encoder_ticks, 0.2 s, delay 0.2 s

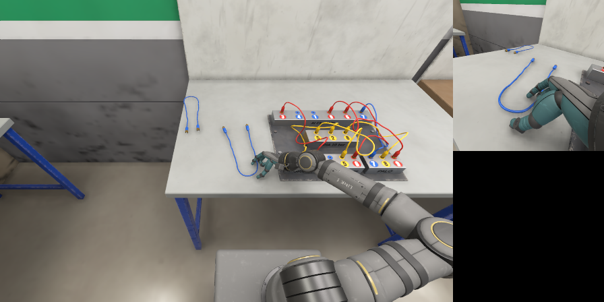R joints 82 83 78 119 115 -30 -162, 464 46 12, -15 57 -81, 97 26 0, 34, tips 15 6 105, 13 71 106, 6 36 59. Torso joints 524. Base. Head 0 50. Camera 16 158 652, 64 0 -77, 0 -100 0
2976,2995,2936,3403,3359,1708,203,34,15,6,105,13,71,106,6,36,59,524,0,0,2048,2049,2617

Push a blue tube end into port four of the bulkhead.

2996,2999,2985,3383,3399,1648,176,52,13,-4,105,14,83,105,6,37,62,524,0,0,2048,2048,2617
